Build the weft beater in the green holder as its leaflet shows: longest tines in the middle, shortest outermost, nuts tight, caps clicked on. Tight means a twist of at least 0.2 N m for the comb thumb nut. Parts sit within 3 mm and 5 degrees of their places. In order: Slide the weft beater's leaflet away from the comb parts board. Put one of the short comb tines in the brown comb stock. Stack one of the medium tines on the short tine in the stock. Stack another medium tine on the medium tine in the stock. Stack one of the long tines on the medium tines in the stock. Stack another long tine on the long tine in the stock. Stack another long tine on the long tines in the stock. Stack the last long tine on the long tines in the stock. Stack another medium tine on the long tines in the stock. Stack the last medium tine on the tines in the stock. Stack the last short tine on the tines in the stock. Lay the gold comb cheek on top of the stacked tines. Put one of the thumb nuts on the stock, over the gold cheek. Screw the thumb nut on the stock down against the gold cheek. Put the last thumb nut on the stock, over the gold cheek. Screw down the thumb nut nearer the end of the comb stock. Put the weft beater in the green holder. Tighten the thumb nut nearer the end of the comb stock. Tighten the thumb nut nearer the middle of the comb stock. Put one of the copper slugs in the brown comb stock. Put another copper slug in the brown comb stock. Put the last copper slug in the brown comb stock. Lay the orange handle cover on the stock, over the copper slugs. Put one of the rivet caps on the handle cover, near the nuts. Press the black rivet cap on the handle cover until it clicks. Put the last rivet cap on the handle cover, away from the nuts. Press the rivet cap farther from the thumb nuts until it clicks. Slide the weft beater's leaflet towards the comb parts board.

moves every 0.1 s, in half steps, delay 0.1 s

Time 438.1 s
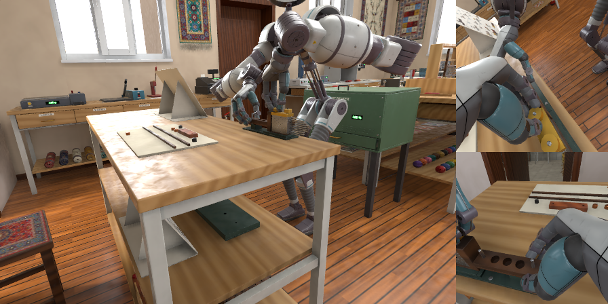C517 R524545507529581450414500449026t521534653i530580654m506581654e493524656 L542530475503600501535500406014t522460653i533421655m509428653e647494485

L502500500500546498500e461480487
L502500500500544498500t500482494i498516495m500503499e467470486
L502500500500538500500t501481494m500505499e473472489
L502500502500530500500e482476491
L502500500500518498500t499481494
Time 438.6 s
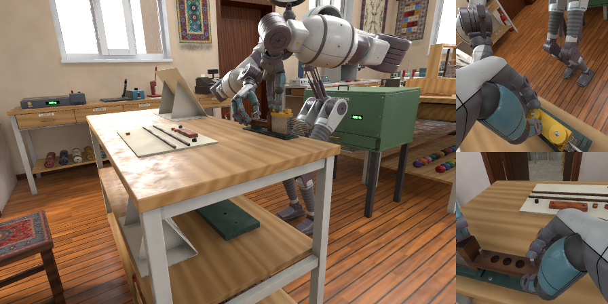C517 R524546507530581450414500449026t522535653i530580654m506581654e493524656 L542530475504600500497500400014t523459653i534423655m508426654e637490483

Lt498482494m501503499
Lt497483495i498514496m501502499
Lt497484495i498513496
L502500500500500500500t496485495m500501499
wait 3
L500500500
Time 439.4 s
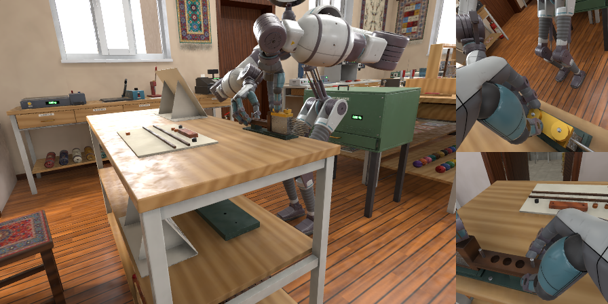C517 R524546507530581450414500449026t522535653i530580654m506581654e493524656 L542530475504600500490501401015t523460653i533423655m508426654e635489482

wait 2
Rt504532488i499480493m501490496 Lt495485495m501502500
Li498512496
L502500500500500500500t498493498i499506498m500501500
L502500500500498500500t501500500i500501500m500500499e505488497
L502500500500496500500t500501500i500499500m500499500e511480496
Rt505533488i500479493m500489496 L502500500500494500500m500499500e513478495
L504500499500476500500t499500500i500499500m500499500
L502500500500452500500t500501500i500498500m500498500
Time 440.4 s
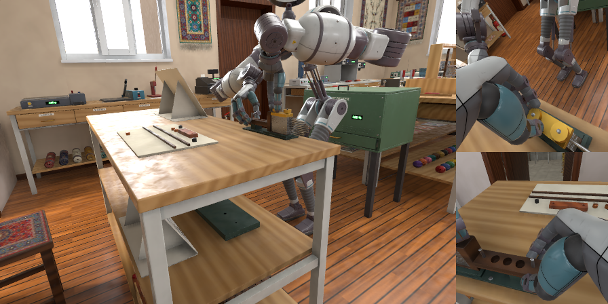C517 R524546507530581450414500449026t521535653i529581654m506581654e493524656 L542530475504600500493500400018t524462653i534421655m508425654e637486481

L504498499498426500500t500504500i500495500m500494500
L504496499498404500500t499505500m500494500
L504494499500390502500i500499500
L502494500501388504500t499501500m501499500
L502496500499396504500
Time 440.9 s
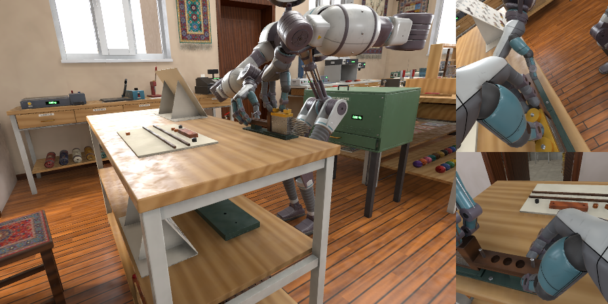C517 R524546507530581450414500449026t521535653i528581654m506581654e493524656 L542530475505600502557498418029t522467653i534417655m508418654e657472482

L500496502499410504500
L500498502501420504500e545392522
L500500500501430504500
L502500500498438502500
L502502502498446502500
